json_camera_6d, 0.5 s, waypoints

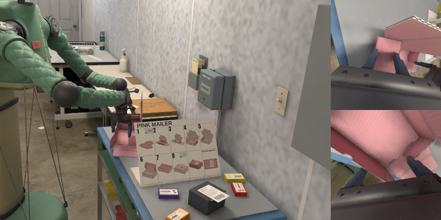R -256 132 2089, -5 95 31, 84 21 -50, 110. L -199 25 2279, 44 89 -12, 5 -15 -99, 44. Base. Camera 893, 6 -94 -33
{"right": {"position": [-0.256, 0.132, 2.089], "rotation": [0.542, -0.240, 0.805, 0.839, 0.208, -0.502], "gripper": 0.110}, "left": {"position": [-0.199, 0.025, 2.279], "rotation": [0.898, -0.424, 0.115, 0.053, -0.155, -0.987], "gripper": 0.044}, "base": [0.000, 0.000, 0.000]}

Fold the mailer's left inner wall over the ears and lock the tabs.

{"right": {"position": [-0.258, 0.135, 2.090], "rotation": [0.542, -0.240, 0.805, 0.838, 0.225, -0.497], "gripper": 0.110}, "left": {"position": [-0.202, 0.070, 2.267], "rotation": [0.865, -0.498, 0.051, 0.045, -0.026, -0.999], "gripper": 0.044}, "base": [0.000, 0.000, 0.001]}
